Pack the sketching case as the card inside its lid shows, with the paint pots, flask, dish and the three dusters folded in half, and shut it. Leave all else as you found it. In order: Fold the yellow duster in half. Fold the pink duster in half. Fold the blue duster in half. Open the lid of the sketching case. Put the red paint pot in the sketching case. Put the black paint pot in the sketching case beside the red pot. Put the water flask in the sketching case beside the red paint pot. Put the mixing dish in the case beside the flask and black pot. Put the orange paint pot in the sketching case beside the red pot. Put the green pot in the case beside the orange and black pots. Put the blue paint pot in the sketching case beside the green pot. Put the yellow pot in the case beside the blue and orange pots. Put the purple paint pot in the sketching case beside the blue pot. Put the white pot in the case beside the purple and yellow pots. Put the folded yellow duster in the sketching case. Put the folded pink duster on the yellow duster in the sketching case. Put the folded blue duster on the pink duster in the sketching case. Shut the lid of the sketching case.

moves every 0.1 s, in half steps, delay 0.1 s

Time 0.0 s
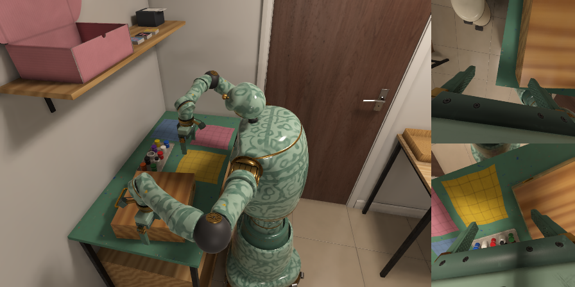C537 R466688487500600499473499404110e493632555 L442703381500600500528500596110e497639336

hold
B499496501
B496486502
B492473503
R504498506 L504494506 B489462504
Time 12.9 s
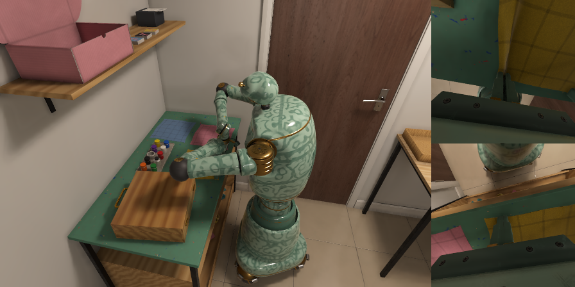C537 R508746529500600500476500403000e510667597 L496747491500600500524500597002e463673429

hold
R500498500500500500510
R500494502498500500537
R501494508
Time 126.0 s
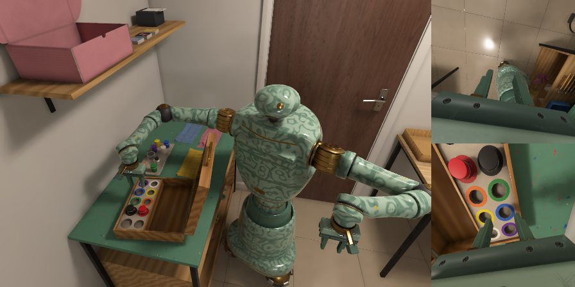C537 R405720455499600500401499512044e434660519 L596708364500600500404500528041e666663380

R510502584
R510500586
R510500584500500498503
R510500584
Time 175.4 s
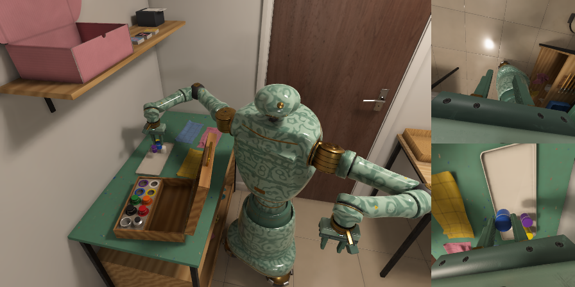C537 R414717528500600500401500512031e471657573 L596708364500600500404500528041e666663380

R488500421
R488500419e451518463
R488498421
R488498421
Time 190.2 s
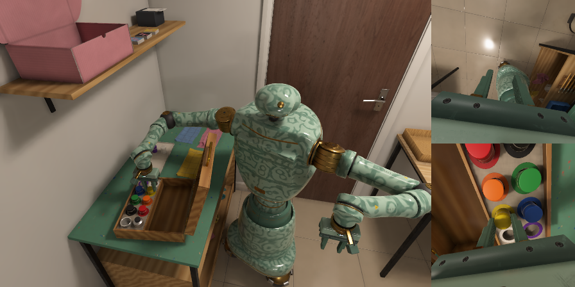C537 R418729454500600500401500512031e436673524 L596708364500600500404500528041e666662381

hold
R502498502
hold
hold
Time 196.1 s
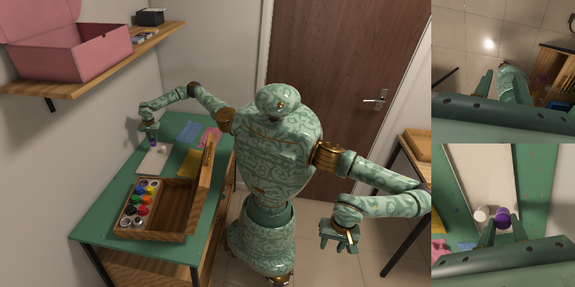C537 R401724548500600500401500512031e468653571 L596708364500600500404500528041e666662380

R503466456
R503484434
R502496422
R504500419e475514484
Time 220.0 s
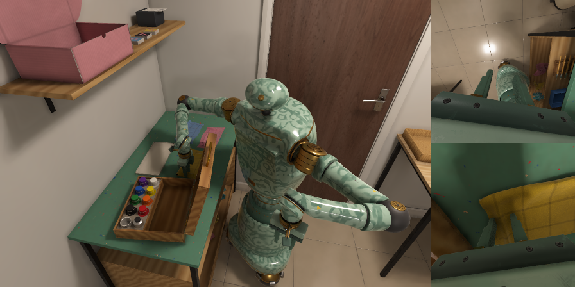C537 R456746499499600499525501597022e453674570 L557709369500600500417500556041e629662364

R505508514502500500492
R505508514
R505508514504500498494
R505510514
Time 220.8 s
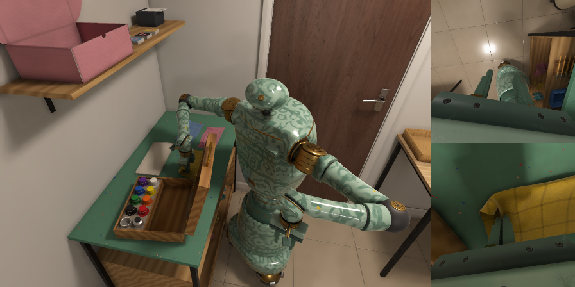C537 R457746503499600499525502597003e455673574 L557708369500600500417500556041e629662364

R503508508
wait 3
R502506506
R502504504502500498507
R500502500504500498500
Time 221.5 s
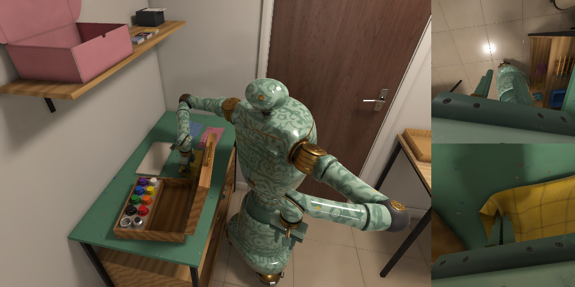C537 R457746503499600499525501597003e456673574 L557709369500600500417500556041e629662364

R500502496506500498517
R497504492
R497504490500500500510
R497504488
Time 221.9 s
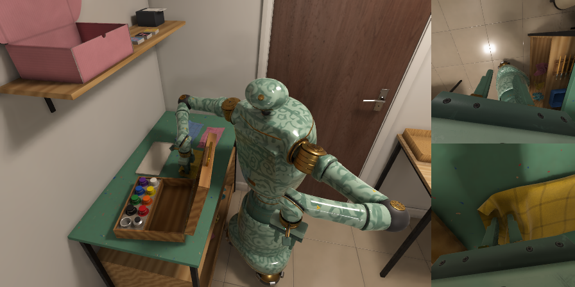C537 R457746502501600502525498597018e454673572 L557708369500600500417500556041e629662364

R497504488500500500510
R497504486
R497506488
R497506492
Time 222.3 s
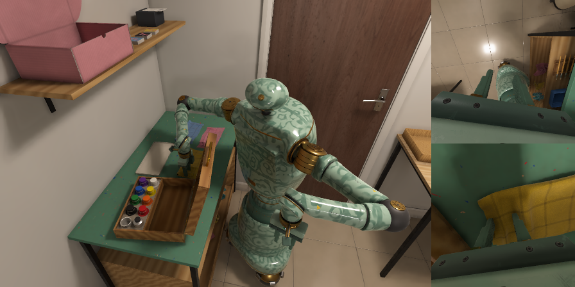C537 R457746500500600501525499597037e453674570 L557708369500600500417500556041e629662364

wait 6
R500508500
hold
hold
R498508500502500500500
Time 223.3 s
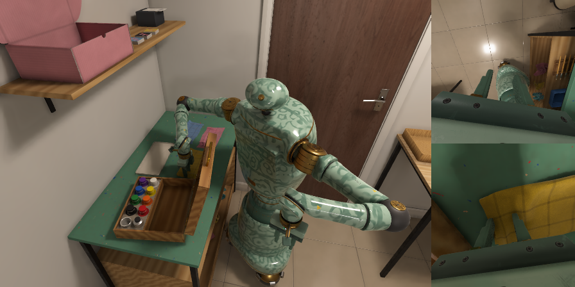C537 R456746499500600501525499597037e453674569 L557708369500600500417500556041e629662364

hold
hold
hold
R500496500
R498486498502500500505
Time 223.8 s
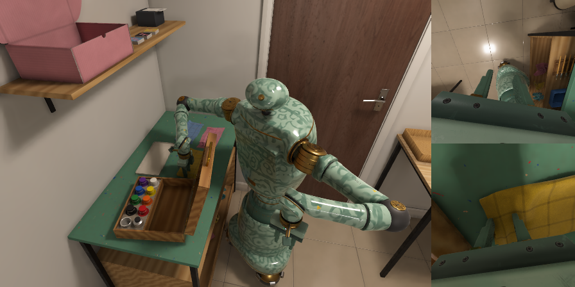C537 R456746499500600501525499597038e453674569 L557708369500600500417500556041e629662364

R495486488508500497500
R492492478514500497500
R495502482
R498508494504500500500
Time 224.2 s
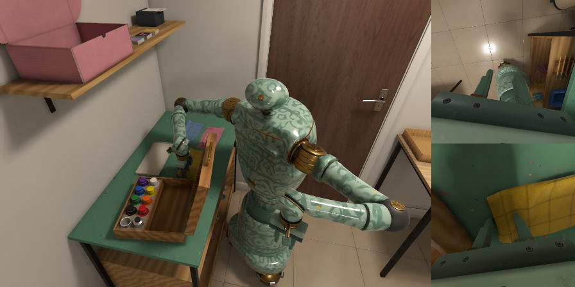C537 R455744496502600507525492597042e450674564 L557708369500600500417500556041e629662364

R500508502
hold
R502500500
hold
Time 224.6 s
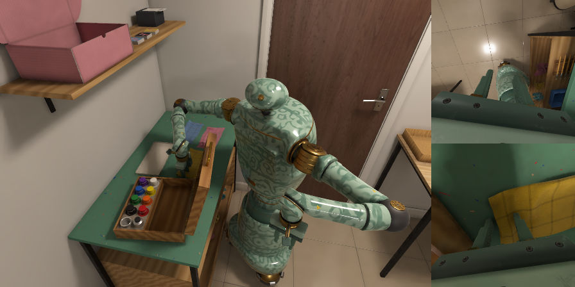C537 R455745496502600508525492597042e449675562 L557708369500600500417500556041e629662364

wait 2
R500502500
R500504500
R500506502
R500506502
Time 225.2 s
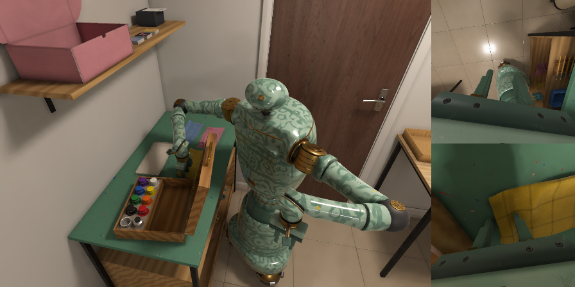C537 R455745496502600508525492597042e449675562 L557708369500600500417500556041e629662364

R502506502
hold
R502508502
R502506502
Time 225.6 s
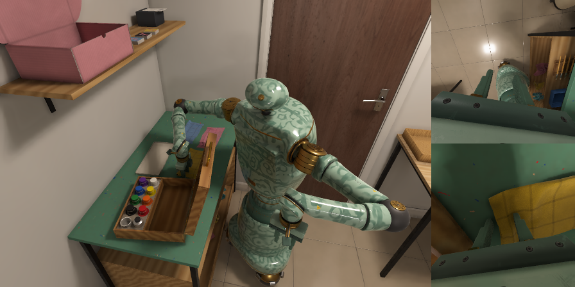C537 R455746496501600507525493597042e449675562 L557708369500600500417500556041e629662364

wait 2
R502506506502500498494
R503506508502500498488
R503506510
R503506512502500500493
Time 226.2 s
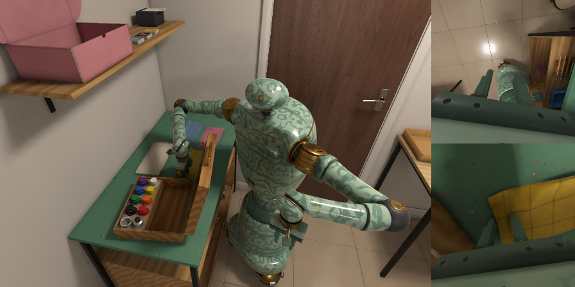C537 R455746496502600507525493597031e450675563 L557709369500600500417500556041e629662364

R503506514504500500500
R503506512506500500493
R505506514506500498500
R505504514508500497492
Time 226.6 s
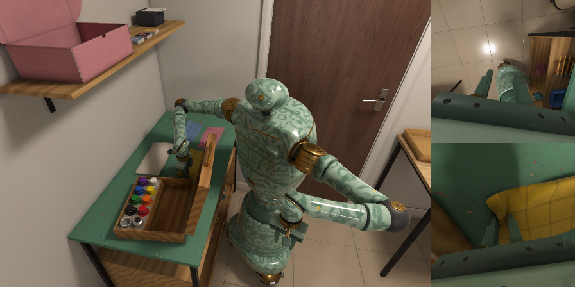C537 R455746497502600508525492597020e450675563 L557708369500600500417500556041e629662364

R505504516510500497500
R503504514510500497495
R503504512510500497500
R503504512512500497495
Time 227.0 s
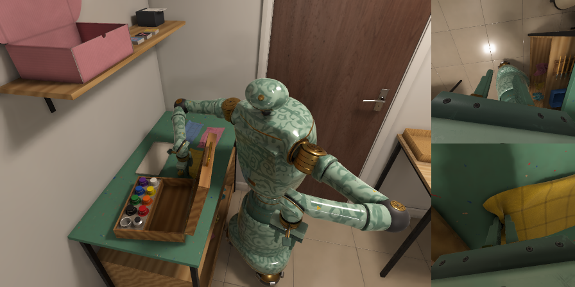C537 R456746499503599512524488596010e449675563 L557709369500600500417500556041e629662364

R503504510510500497495
hold
hold
hold
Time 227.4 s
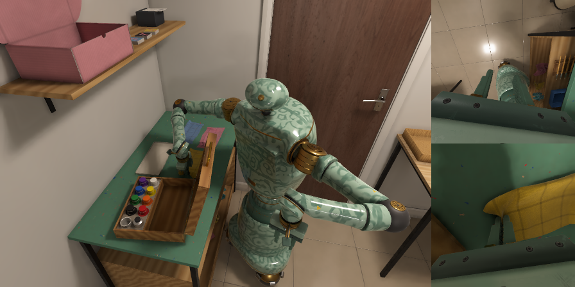C537 R456746500504598517524483595004e449675561 L557709369500600500417500556041e629662364

R500506506500500500490
hold
hold
hold
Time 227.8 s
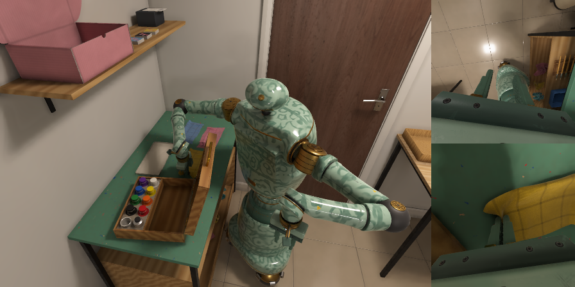C537 R456746500504599516524483596003e449675561 L557709369500600500417500556041e629662364

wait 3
R502494506
R503482508500502500500
R500466506496502502500
R502456506496500502500
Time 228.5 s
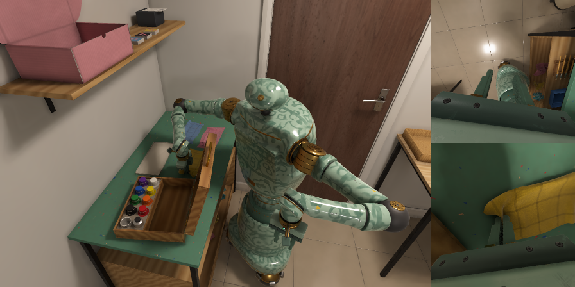C537 R456743501504599516525484595003e449674562 L557708369500600500417500556041e629662364

R502454506496500500500
R502456506496500500500
R502464504496500500500
R500476504
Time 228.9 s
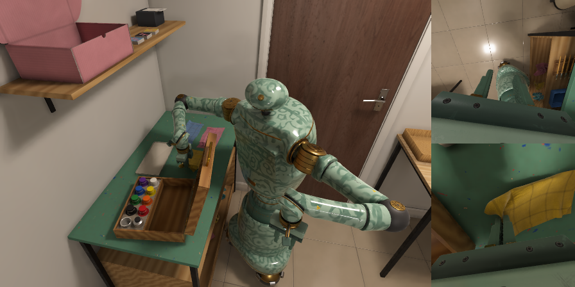C537 R457734502503599512525487596003e451670567 L557708369500600500417500556041e629662364

R500488502498500500500
R500496500
hold
hold
R500488500498500500500
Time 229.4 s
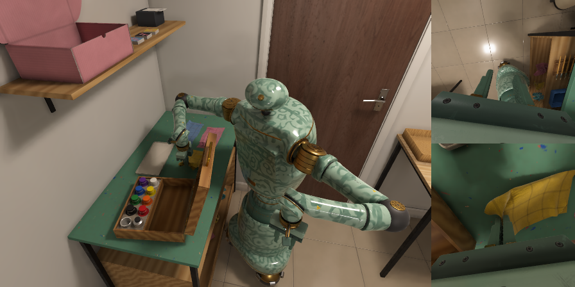C537 R457732502503599511525488596003e451669568 L557708369500600500417500556041e629662364

R500474500494500502500
R500460500490500503500
R500450502488498503500
R500446502488498503500
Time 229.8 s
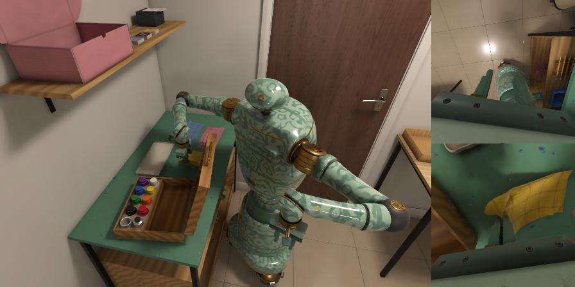C537 R457727502502600507525493597003e453667571 L557708369500600500417500556041e629662364

R500446500488500503500
R498446500488500501500
R498446500488498501500
R500448500488498503500
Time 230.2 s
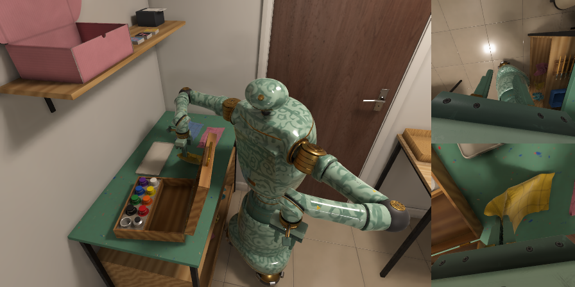C537 R456715503499600498524502597003e456664576 L557708369500600500417500556041e629662364

R500448498488500503500
R498446496488500503500
R497446492488498503500
R497448490488498503500
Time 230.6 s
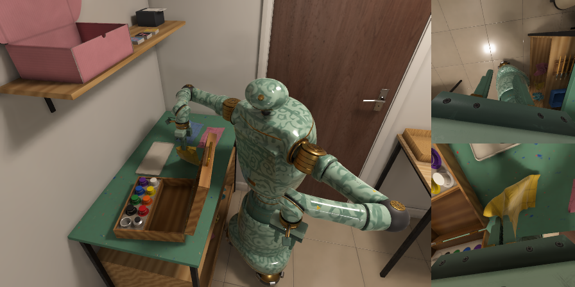C537 R456703502497599489523511597003e459661580 L557708369500600500417500556041e629662364

R495448488490496501500
R495448484490496501500
R495448482490496503500
R495450480492496503500e491482491
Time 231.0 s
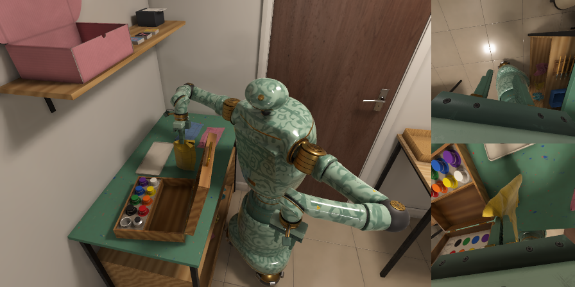C537 R455692500496598481521519596003e459659579 L557708369500600500417500556041e629662364

R495450480492496501500
R493450480490496501500
R493452482490496503500
R495460486492498503500
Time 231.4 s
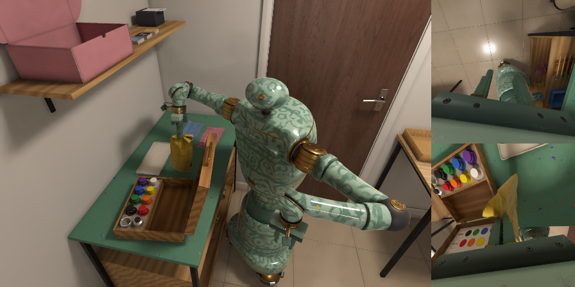C537 R454681495496597475517525595003e457655576 L557708369500600500417500556041e629662364

R499472490496498500500
R500486494498498500500
hold
hold
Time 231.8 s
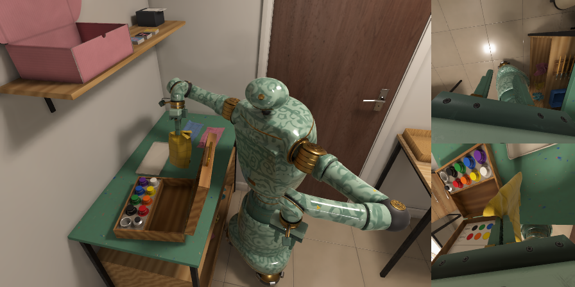C537 R453674493496596471515529594003e456653574 L557708369500600500417500556041e629662364

hold
hold
hold
hold
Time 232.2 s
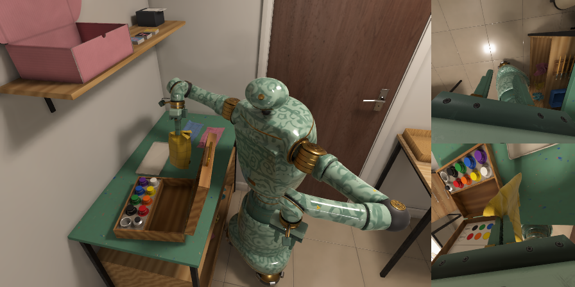C537 R453674493495596471515529594003e456653574 L557708369500600500417500556041e629662364

hold
hold
hold
hold
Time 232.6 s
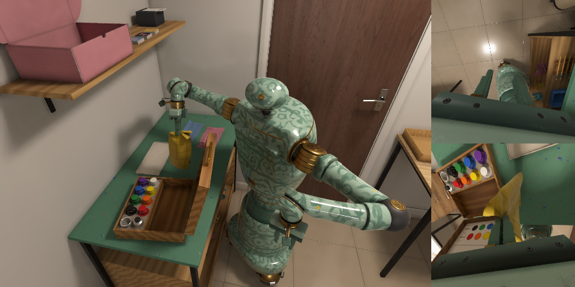C537 R453674493495596471515529594003e456653574 L557708369500600500417500556041e629662364

hold
hold
hold
hold
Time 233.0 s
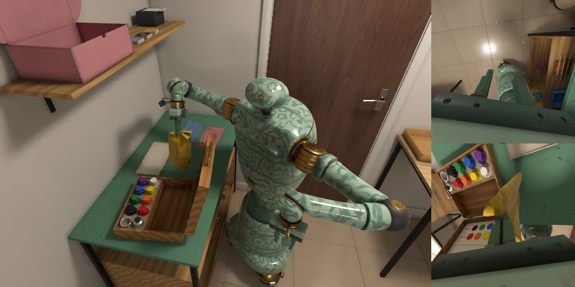C537 R453674493495596471515529594003e456653574 L557708369500600500417500556041e629662364

hold
hold
hold
hold
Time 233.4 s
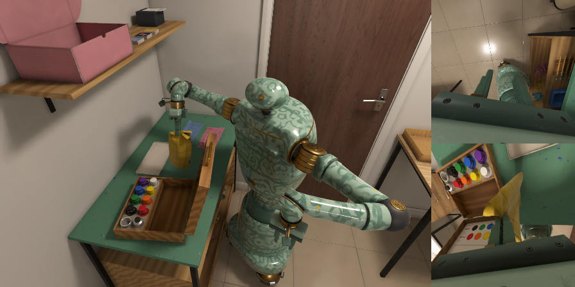C537 R453674493495596471515529594003e456653574 L557708369500600500417500556041e629662364

hold
hold
hold
R499498490
R499498480498498500500
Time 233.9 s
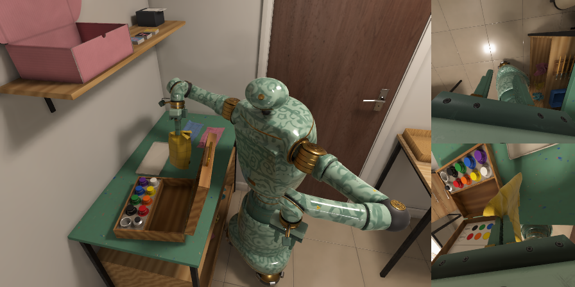C537 R453674493495596471515529594003e456653574 L557708369500600500417500556041e629662364

R498496470498494500500
R497496464498494500500
R497496460500494500500
R495496460498494502500
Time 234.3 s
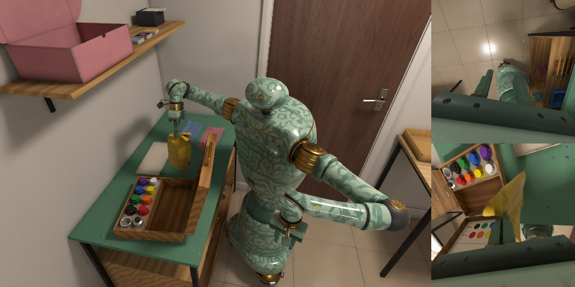C537 R453674487497595470512530595003e452652569 L557708369500600500417500556041e629662364

R495496460498494502500
R497496460498494500500
R497496460498492500500
R497494460498492500500
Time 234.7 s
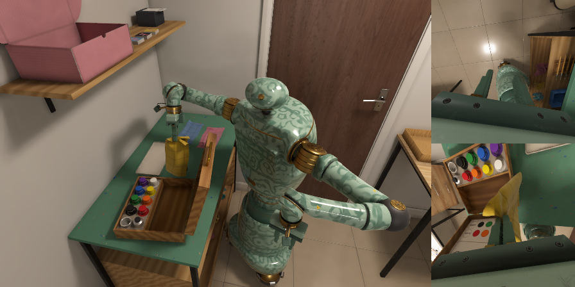C537 R452673478498595470508530595003e448651560 L557708369500600500417500556041e629662364

R497494460498494500500e490488467
R497496460498494502500
R497496460500494502500
R497494462500494500500
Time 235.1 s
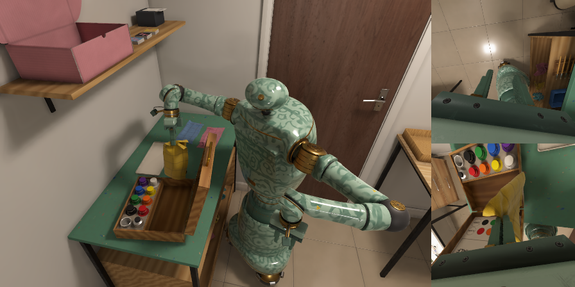C537 R451672469499595469503531595003e446649552 L557709369500600500417500556041e629662364

R498496470498494500500
R499498482
R499498492
hold
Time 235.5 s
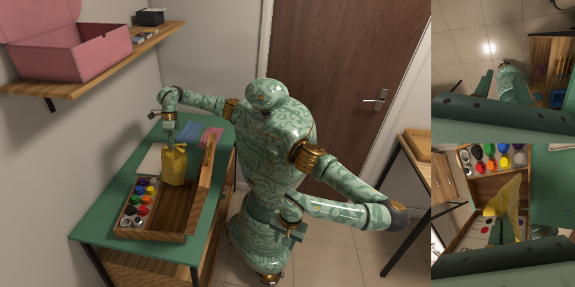C537 R451672462500595469499531595003e445648546 L557708369500600500417500556041e629662364

hold
hold
hold
hold
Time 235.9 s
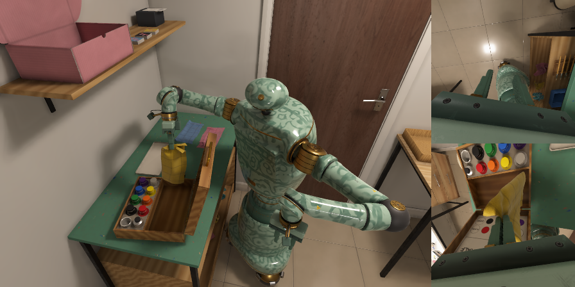C537 R451672462500595469499531595003e444648546 L557708369500600500417500556041e629662364

hold
R500498502
hold
hold
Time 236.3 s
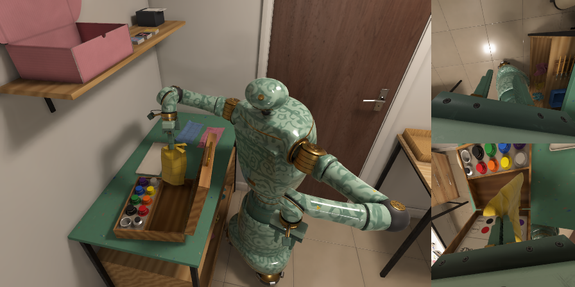C537 R450672462500595469499531595003e444648546 L557708369500600500417500556041e629662364

hold
hold
hold
hold
